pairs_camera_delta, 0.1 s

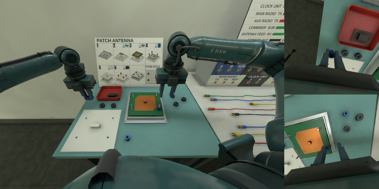R 110 -1 433, 0 74 67, 100 0 1, 36. L -272 14 485, 0 74 67, 100 0 1, 17. Base. Head -16 42. Camera 1194, 0 -74 -67

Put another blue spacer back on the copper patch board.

R: position x=+35 y=-24 z=+30 rotation rx=-0.1 ry=+0.1 rz=-0.1 | L: position x=+21 y=-35 z=-29 rotation rx=-0.2 ry=+0.0 rz=+0.0 grip=-4 | base forward=+0 left=+0 turn_left=+0.0 | head pan=+0.1 tilt=+0.0
